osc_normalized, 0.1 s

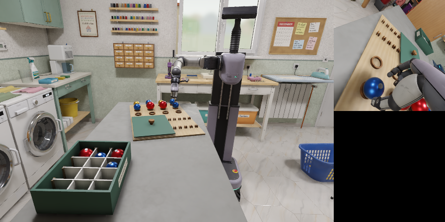R 296 -393 954, 0 0 -100, 100 1 0, 33, tips 13 8 105, 13 71 105, 5 36 62, -8 34 55. Base. Camera 1537 -256 1315, -93 -15 -34, -16 99 2

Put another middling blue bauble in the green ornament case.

[0.004, -0.002, -0.037, 0.000, 0.000, 0.000, 0.17, 0.000, 0.000, 0.000, 0.000, 0.000, 0.000, 0.000, 0.000, 0.000, 0.000, 0.000, 0.000, 0.000, 0.000, 0.000]
